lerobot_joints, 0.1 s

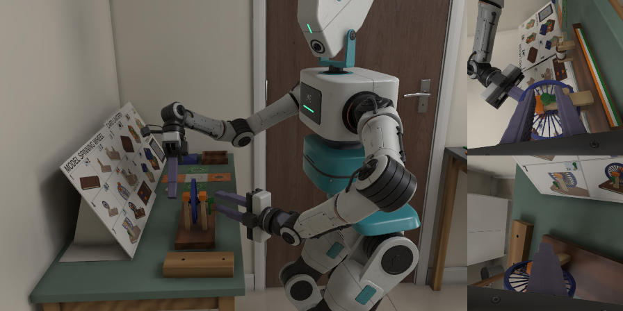R joints 59 2 -38 68 -115 86 49, 566 88 886, 6 64 -76, -7 -76 -65, 0. L joints 71 70 -123 121 -103 -40 -110, 433 121 869, 63 -77 -1, 0 1 -100, 32. Torso joints 289. Base. Camera 524 1203 1354, -11 -94 -31, -99 13 -2
{"right_j1.pos": 59.3, "right_j2.pos": 2.1, "right_j3.pos": -37.9, "right_j4.pos": 68.4, "right_j5.pos": -115.0, "right_j6.pos": 85.9, "right_j7.pos": 49.0, "right_grip.pos": 0, "left_j1.pos": 71.1, "left_j2.pos": 69.9, "left_j3.pos": -123.2, "left_j4.pos": 120.9, "left_j5.pos": -103.1, "left_j6.pos": -39.5, "left_j7.pos": -109.8, "left_grip.pos": 25, "t1.pos": 288.8, "forward.pos": 0.0, "left.pos": 0.0, "turn_left.pos": 0.0}

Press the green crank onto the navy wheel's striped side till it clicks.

{"right_j1.pos": 61.9, "right_j2.pos": 3.5, "right_j3.pos": -36.6, "right_j4.pos": 69.1, "right_j5.pos": -113.1, "right_j6.pos": 88.8, "right_j7.pos": 49.8, "right_grip.pos": 31, "left_j1.pos": 71.8, "left_j2.pos": 74.4, "left_j3.pos": -124.4, "left_j4.pos": 123.4, "left_j5.pos": -107.3, "left_j6.pos": -39.2, "left_j7.pos": -107.3, "left_grip.pos": 43, "t1.pos": 288.8, "forward.pos": 0.0, "left.pos": 0.1, "turn_left.pos": 0.0}
